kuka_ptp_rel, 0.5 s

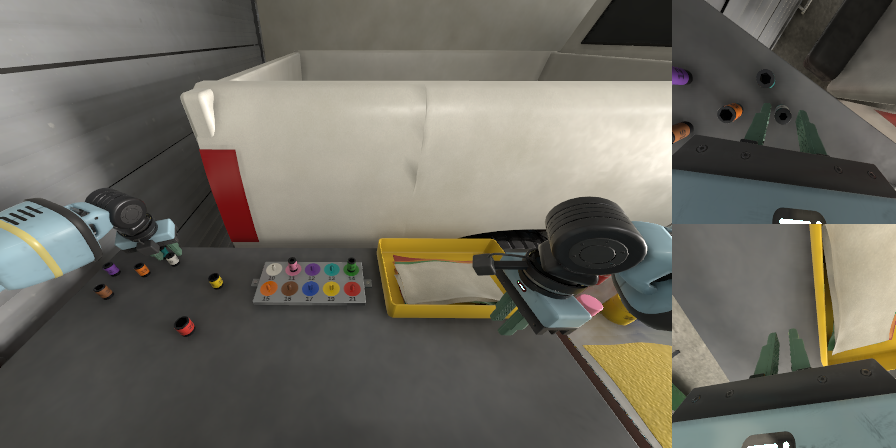R joints 95 66 -64 129 87 -100 -30, 393 -296 128, -1 0 -100, 100 0 -1, 15. L joints 103 55 -82 72 72 -70 40, 634 472 45, 28 11 -95, 36 -93 0, 36. Torso joints 400. Base. Head 0 40. Camera 201 0 515, 77 0 -64, 0 -100 0

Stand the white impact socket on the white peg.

L: PTP_REL {A1 -2.17, A2 -0.76, A3 -0.05, A4 -1.50, A5 -0.61, A6 2.35, A7 -0.19}
